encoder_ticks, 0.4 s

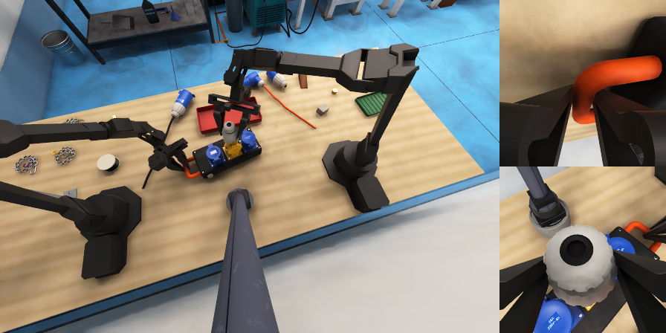R joints 57 21 78 42 85 80, 189 -13 189, -58 34 -74, 48 87 2, 49. L joints 46 7 131 46 55 -154, 172 181 30, -45 -37 -81, 27 -92 28, 15. Camera -105 -12 642, 35 -8 -93, -22 -98 0
2702,2287,2935,2531,3013,2963,49,2574,2125,3544,2566,2670,298,15

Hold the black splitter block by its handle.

2707,2339,2850,2512,3107,2916,39,2574,2125,3544,2566,2670,297,5
